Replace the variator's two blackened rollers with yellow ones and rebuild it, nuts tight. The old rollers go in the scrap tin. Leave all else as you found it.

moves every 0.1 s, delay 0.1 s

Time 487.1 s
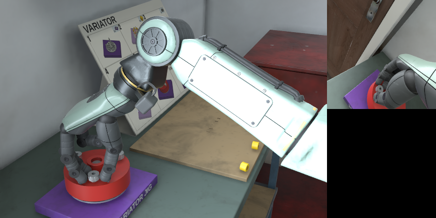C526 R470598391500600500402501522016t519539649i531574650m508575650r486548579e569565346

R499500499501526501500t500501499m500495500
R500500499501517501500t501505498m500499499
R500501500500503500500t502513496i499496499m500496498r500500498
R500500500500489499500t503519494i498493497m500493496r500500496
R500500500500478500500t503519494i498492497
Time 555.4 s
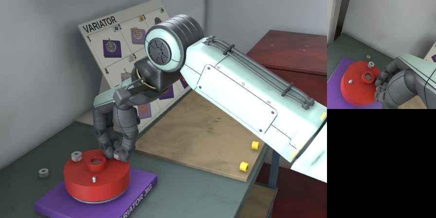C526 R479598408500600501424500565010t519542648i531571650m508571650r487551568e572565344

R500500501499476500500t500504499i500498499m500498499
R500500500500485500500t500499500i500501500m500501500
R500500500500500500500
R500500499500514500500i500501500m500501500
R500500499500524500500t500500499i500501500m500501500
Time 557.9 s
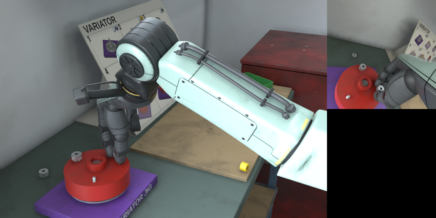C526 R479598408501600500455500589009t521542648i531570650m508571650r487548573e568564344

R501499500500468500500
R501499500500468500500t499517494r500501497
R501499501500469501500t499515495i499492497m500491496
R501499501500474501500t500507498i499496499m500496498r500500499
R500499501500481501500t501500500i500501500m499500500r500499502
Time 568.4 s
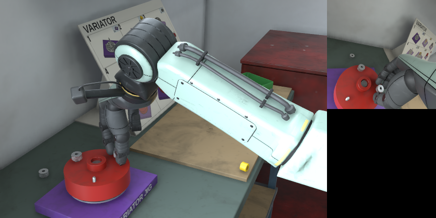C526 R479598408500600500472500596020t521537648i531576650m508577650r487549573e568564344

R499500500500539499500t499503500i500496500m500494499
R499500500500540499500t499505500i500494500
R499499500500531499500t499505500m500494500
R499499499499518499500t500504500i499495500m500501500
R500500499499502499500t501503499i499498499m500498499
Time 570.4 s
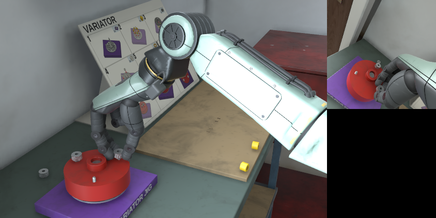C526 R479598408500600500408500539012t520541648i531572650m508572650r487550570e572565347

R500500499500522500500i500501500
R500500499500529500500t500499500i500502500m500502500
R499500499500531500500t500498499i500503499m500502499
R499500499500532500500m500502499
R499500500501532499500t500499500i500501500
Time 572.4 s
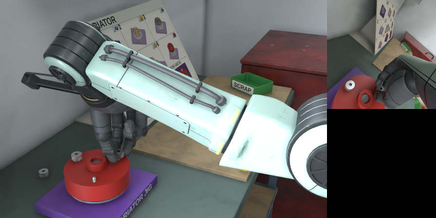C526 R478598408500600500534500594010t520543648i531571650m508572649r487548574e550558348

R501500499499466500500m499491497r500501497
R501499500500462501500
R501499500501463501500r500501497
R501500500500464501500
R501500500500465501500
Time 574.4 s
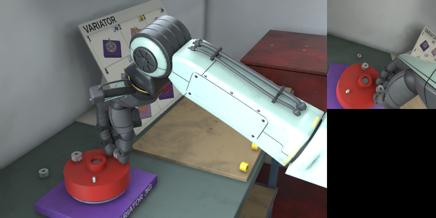C526 R479598408499600499454500589020t520537648i530576650m507577650r487551567e570565344

R499500499501536499500t499500500i500498499m501500500r500498510
R498500500500538499500t500503500i500495499m501497500r500499508
R498500500500540499500t500504500i500495500m500495500
R499499500500535499500t500504500i500496500
R499499499500524499500t500504500i500502500m500495500
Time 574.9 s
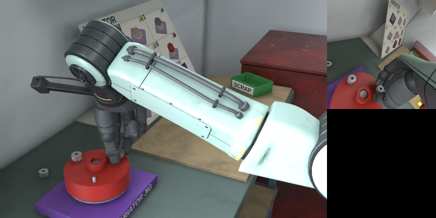C526 R479598408499600501524500597014t520540648i531573650m508574650r487548579e556561346

R500500499499509499500t500502499i500499499m500499499
R501500500499493499500t501508497i499495498m500495497r500501498
R501500500500479499500t502514495i499490498m499492496r500500496
R501500500500467500500t501512496i499492498m500493497
R501500499500462500500t501514495i498492497m500493497r500500496
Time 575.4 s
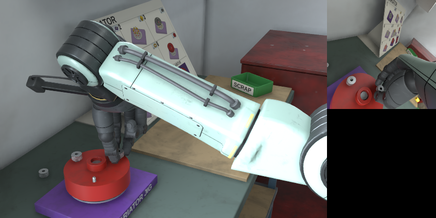C526 R479598408501600500517500599010t520542648i531571650m508572649r487548577e553560347

R501499499500462501500t500516495i498492497m500492497r500500497
R501499500500463501500r500500497
R501499500500465501500r500501497
R501500500500466501500r500501497
R501500501500467501500
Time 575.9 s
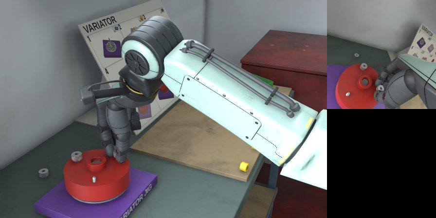C526 R479598408501600500450500586010t521543648i531571649m508572649r487549572e569565344

R501499501500468501500r500501497
R500500501500468500500
R500500501500471500500t500509497i499495499m500495498r500500499
R500499501500478501500t500502500i500499500m500499500r500499501
R500499500500488501500t500499500i500501500m500501500r500499502
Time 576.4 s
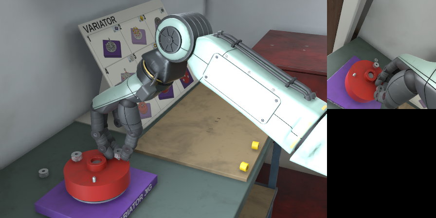C526 R479598408500600501411500545010t521542648i531571650m508572649r487550569e572565346

R500500500499504500500
R500500500499517500500i500501500m500502500
R500500499500526500500t500500499i500501500
R500500499500531500500t500499500i500502500m500502500
R499500499501532500500t500498500i500502500m500502500
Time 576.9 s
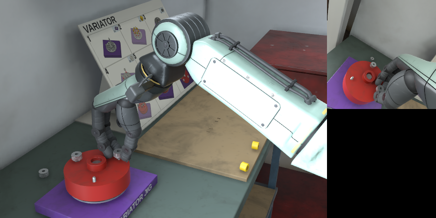C526 R479597408500600500423500564014t521540648i531573650m508574650r487549570e572565345

R499500500501532500500i500502499
R499500500500532500500t500499500
R499500499500534499500t499499500i500501500r500500505
R499500499500536499500t499498501r500499507
R498499500500537499500t499501501i500500501m500497500r500500509
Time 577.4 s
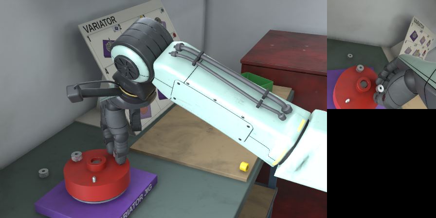C526 R479597408499600500477500597018t520538648i531576649m508576650r487549573e567564344

R498500500500540499500t499503500i500496500m500495500
R498500500500537499500t500505500r500500503
R499499500500526499500t500505500i499495500m500495500
R500499499499512499500t500499500i499496500m500500499
R500500499499496499500t500501499i499500500m500498499
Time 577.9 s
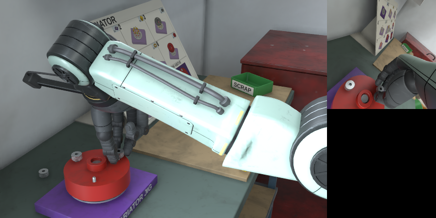C526 R478597408499600501537500593013t519541649i531572650m508573651r487548580e551559347

R501500500500482499500t501507498i499498499m500495498r500500499
R501500499500469500500t502515496i499494498m500492497r500500496
R501500499500462500500t502518494i499492497m500491496
R501500500500462500500t501518494i499490497m500490496r500500496
R501500500500464501500r500500497
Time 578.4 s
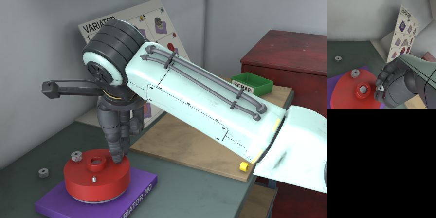C526 R479597408501600500490500599010t520543648i531572650m508572650r487548576e560562345

R500500500500465501500i498491497r500500497
R500500500500466501500r500500497
R500500500500467501500r500501497
R500500500500468500500
R501500501500468500500r500501497
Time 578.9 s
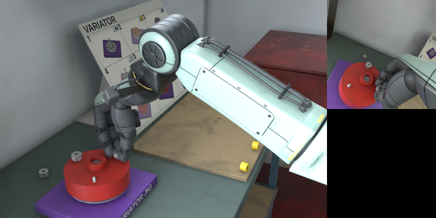C526 R479597408500600500431500572010t520543648i531571650m508572650r487549572e571565344

R500500501499470501500t501513496i499494498m499493497
R500500500499477500500t500504499i500498499m500498499r500499500
R500500500500487500500t500499500i500501500m500501500r500499502
R500500500500502500500
R500500500500515500500i500501500m500501500
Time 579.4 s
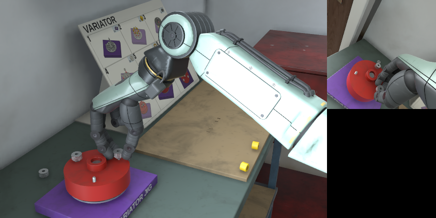C526 R479597408500600500408500540013t519541649i531572650m508573650r487549571e572565348

R500500499500524500500t500500499i500501500m500501500
R500500499500530500500t500497500i500504500m500504500
R499500499500532500500i499504500
R499500500501532500500m500503500
R499500500501533500500t500498500i500501500m500501500r500500503
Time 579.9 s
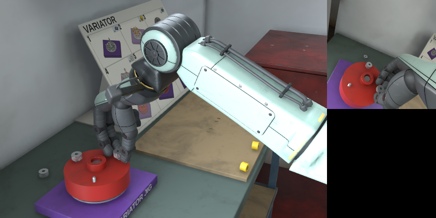C526 R479597408500600500439500579019t519538649i530576650m508577650r487549572e572565344

R499500499500534500500i500499500r500500505
R499500500500536499500m500499499r500500506
R499499500500537499500t500503500i500498500m500496499r500500506
R499499500500539499500t500504500i500496500m500494500
R499500500500539499500t500504500i500496500r500500502
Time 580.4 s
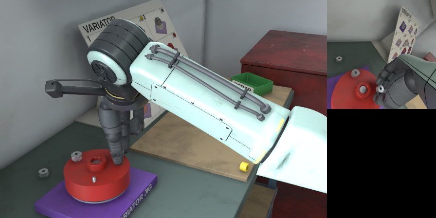C526 R479597408499600500503500600018t519538648i530575650m508575650r487548579e561563345

R499499500500530499500t500504500i500495500m500495500
R499499500500518499500t501500500i500499500m500499499
R500500499500508499500t501507498i500497499m500495498r500500498
Rt502514496i499494498m499492496r500500496
Rt502518494i499492497m499489495
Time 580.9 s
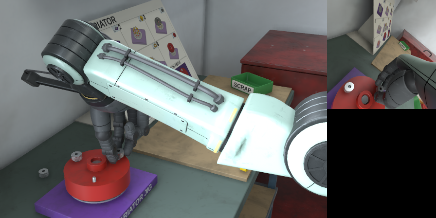C526 R479597408500600501541500591012t520541648i531572650m509573650r487548579e549558348

Rr500500496
R500499500500498500500t501511497i499493498m500492497r500500497
R500499500500491500500r500500497
R500499500499482500500r500500497
R500499500499471500500r500501497
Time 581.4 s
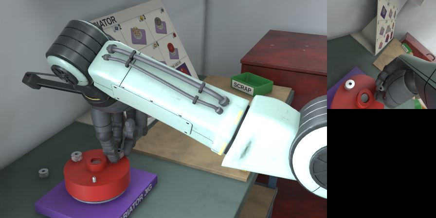C526 R479597408500600500531500595010t520542648i531572650m508572650r487548573e550558347

R500499500500464500500t499512496r500501497
R501499500501462501500t498513495r500501497
R500499500500462501500t497514495i498492497m500493497r500501497
R500499500500464501500t496515495i498491497
R499499500500466501500t495515495r500502498
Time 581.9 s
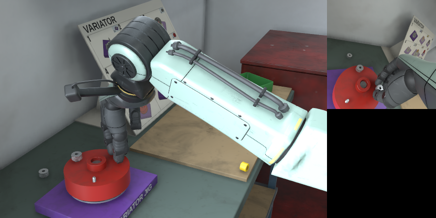C526 R479597408501600500465501594009t524543648i531572650m508569649r487550569e566564344

R500499500500467501500t494517494i498490496
R500499499500467501500t494517494
R499499499500468501500t493517494
R498499499500469500500
R499499499500475500500
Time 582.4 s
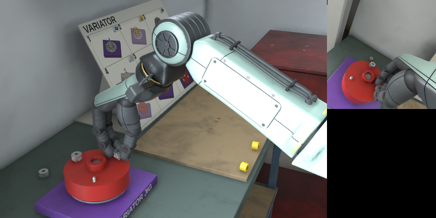C526 R480597409500600500417500555009t522542648i531573650m508568649r487552567e572565345

R499499498499483500500
R498497498499491500500t498517494i498488496m500498499
R498496497
Rt506516495i498488496m500497499
hold
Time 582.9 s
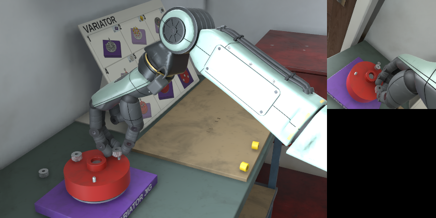C526 R479596408500600500407500536006t514544647i531572650m508567649r487552567e571565348

hold
Rt507515495i497487496m500496499
hold
hold
R501496500
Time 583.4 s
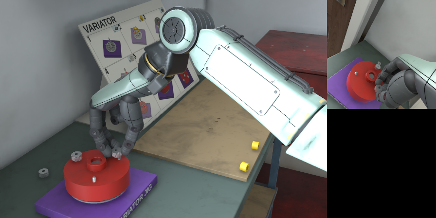C526 R479596408500600500407500536007t516544647i531573650m508567649r487552567e571564348

R501490500
R500485500
R497484500t506516495i497485495m500498499
R482488499500504500500
R465493498500507500500
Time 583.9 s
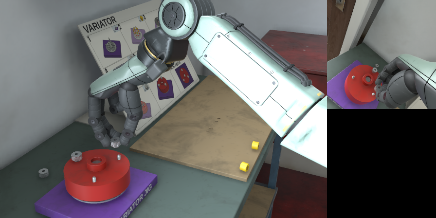C526 R478590408500600500407500537007t517544648i531574650m508567649r487552567e570564350

R452496497500509500500
R447498497500510500500
R445499496500510500500t507516494
R446500496501510501500
R448506496501511501500
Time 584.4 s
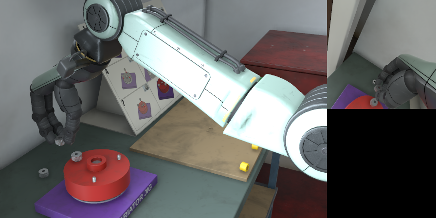C526 R451588407501600499415501553007t518544648i531574651m508567649r487552567e552558355

R451515497501512501500
R463530498501512501500t506516495i497483494
R477542498501511501500
R490545499500510501500
R498539500500508502500
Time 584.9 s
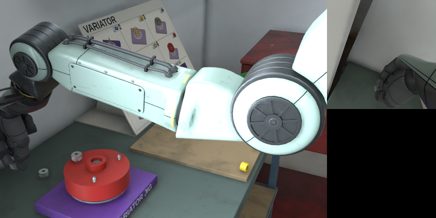C526 R430603406501600500429501570007t519544648i531574651m508566649r487552567e535549355

R502529500501504501500m500499500
R502519499501501501500
R501511499
R501508500t504512496i498487496m500499500
R500504500t501504499i499496499m500500499
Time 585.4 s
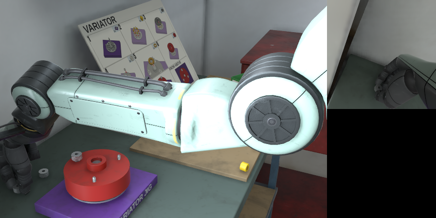C526 R431615405500600500433500574007t519544648i531574651m508566649r487552567e534548355

Rt500499500i500501500m500501500
hold
Rt500499500i500501500m500501500
Rm500502500
Rt500497500i500502500m500504500
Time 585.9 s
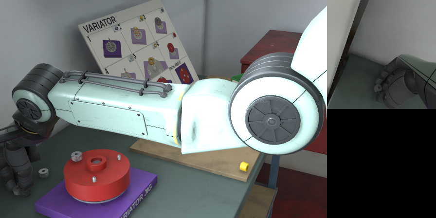C526 R431616405500600500433500574011t518542648i531576651m508567649r487552567e534548355

Rt501492500i499506499m500511500r500499504
Rt501491500m500511501r500497507
Rt501494500i500503499r500497509
Ri500499500r500498508
Rt500499501
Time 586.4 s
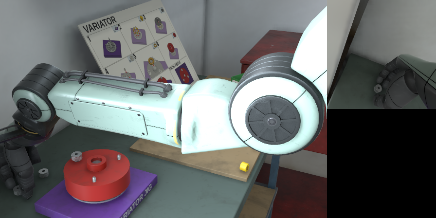C526 R431616406500600500433500574028t519533648i531582650m508579650r487549575e534548355

Rr500500503
hold
Rr500500501
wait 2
R500490500
R500478500
